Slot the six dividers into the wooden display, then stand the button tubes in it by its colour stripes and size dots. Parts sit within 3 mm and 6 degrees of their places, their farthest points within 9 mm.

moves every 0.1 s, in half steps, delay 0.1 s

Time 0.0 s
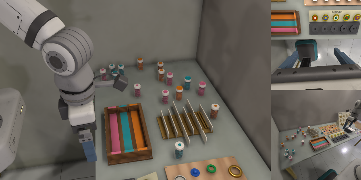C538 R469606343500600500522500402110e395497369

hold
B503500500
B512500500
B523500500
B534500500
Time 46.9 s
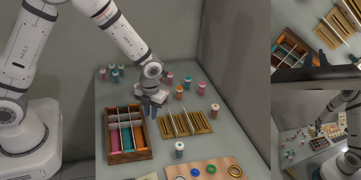C538 R509661416500600500586501448018e451529401

R540498500500460498500
R540498500500462500500
R540498500500462500500
R540500500500460500500
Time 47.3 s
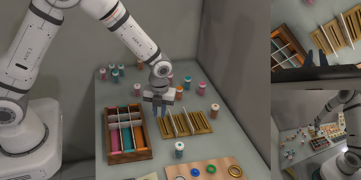C538 R518661416500600500597501477018e457533401

R542500500500460498500
R540500500500460500500
R539500502500462500500
R535500501500466500500
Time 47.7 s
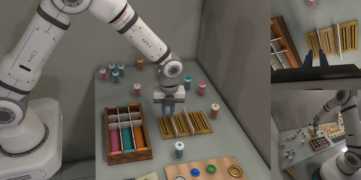C538 R525661417500600500600500502018e460536401

R522500501500478498500
hold
hold
hold
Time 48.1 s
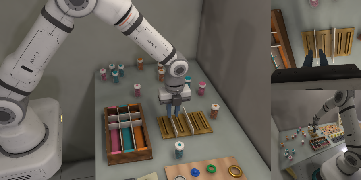C538 R529661417500600500599500515018e463538401

hold
R500512500
R502524500
R502538500
R502542500
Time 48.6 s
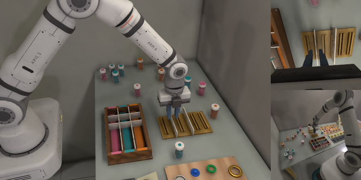C538 R529664417500600500599500515018e464539402

R500540500
R500530500
R500516500
hold
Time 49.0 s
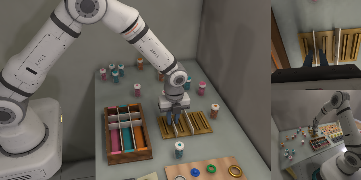C538 R529671417500600500599500514018e468543403

hold
R500500500500500500482
hold
hold
hold
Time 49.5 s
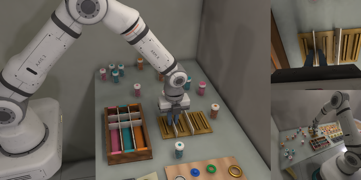C538 R530672417500600500599500514005e468544403

hold
hold
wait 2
R500478500
R496456501
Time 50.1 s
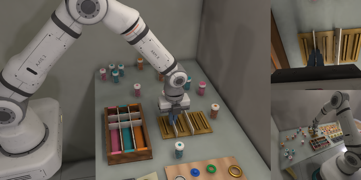C538 R529672417500600500599500514002e468544403

R483444496500506500500
R471452492500512500500
R464468489500524500500
R462480489500532500500
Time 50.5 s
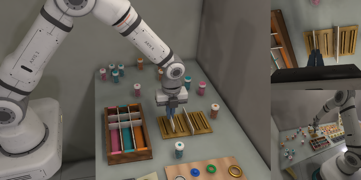C538 R525661416500600500600499506002e461536401

R462492489500538502500
R462496489500540502500
R460500490500542502500
R460498490500540500500
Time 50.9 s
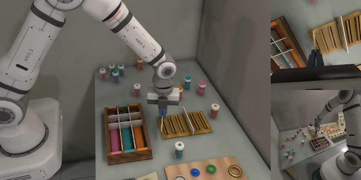C538 R517660413500600500598500479002e456532400

R462500489500540500500
R462500489500540500500
R462500489500540500500
R460500490500540500500
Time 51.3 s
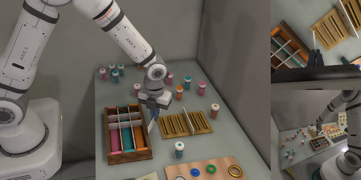C538 R511660412500600500590500456002e453530399

R462498489500540502500
R460500490500540502500
R462500489500540500500
R460500488500540500500
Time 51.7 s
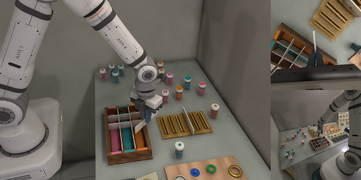C538 R503660409500600500574500433002e448527398

R462500487500540500500
R462500489500540500500
R462500489500540500500
R460498490500540502500
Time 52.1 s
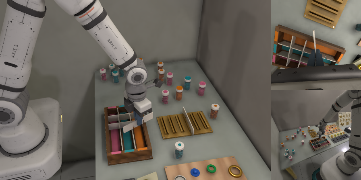C538 R495660407500600500552500415002e444524397

R460498490500540502500
R462500489500540500500
R464500491500538500500
R469500492500532500500
